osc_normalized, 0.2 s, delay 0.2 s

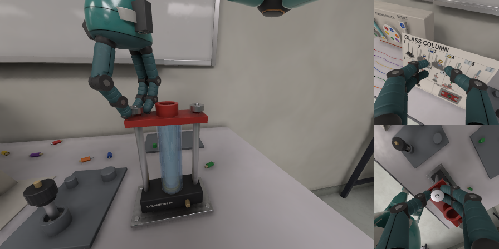R 398 -138 1009, 1 0 -100, 40 -92 0, 17, tips 0 -18 145, 12 15 146, -12 17 147. L 589 285 1102, 83 -15 -53, -18 -98 0, 31, tips 0 25 145, 12 -24 147, -12 -23 146. Base. Head -42 21. Camera 177 -61 1059, 70 -62 -36, -67 -75 0

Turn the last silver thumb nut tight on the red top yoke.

[-0.005, -0.007, 0.012, -0.019, -0.001, 0.627, 0.65, 0.000, -0.026, 0.002, 0.000, 0.029, 0.002, 0.000, 0.027, 0.002, 0.000, 0.000, 0.000, 0.000, 0.000, 0.000, 0.50, 0.000, 0.000, 0.000, 0.000, 0.000, 0.000, 0.000, 0.000, 0.000, 0.000, 0.000, 0.000, 0.000, 0.000]
